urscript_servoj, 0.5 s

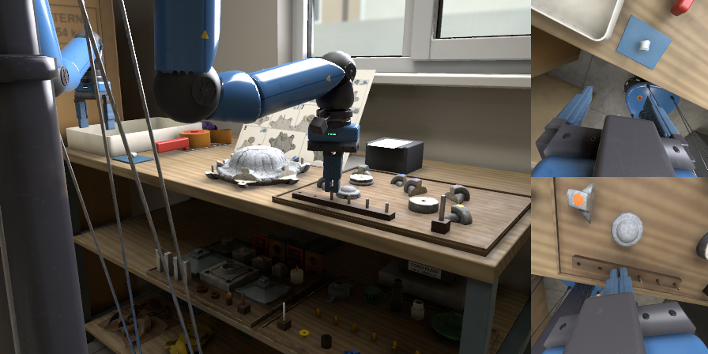R joints 24 -12 112 0 -100 -34, 336 -331 50, 0 0 -100, 16 -99 0, 5. L joints 29 10 101 0 -111 -29, 438 414 120, 0 0 -100, 0 -100 0, 94. Torso joints 734. Base. Camera -498 -594 296, 87 43 -25, 44 -90 -1
servoj([0.4246, -0.2093, 1.9533, 0.0004, -1.7423, -0.5901]) # right
rq_move(241) # right
servoj([0.5060, 0.1729, 1.7573, 0.0006, -1.9294, -0.5044]) # left
rq_move(0) # left
set_torso([0.734])
set_base([0.000, 0.000, 0.0000])

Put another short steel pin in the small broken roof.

servoj([0.2627, -0.1231, 1.9719, 0.0002, -1.8484, -0.4281]) # right
rq_move(255) # right
servoj([0.5056, 0.1740, 1.7550, 0.0005, -1.9287, -0.5040]) # left
set_base([0.000, 0.000, 0.0003])
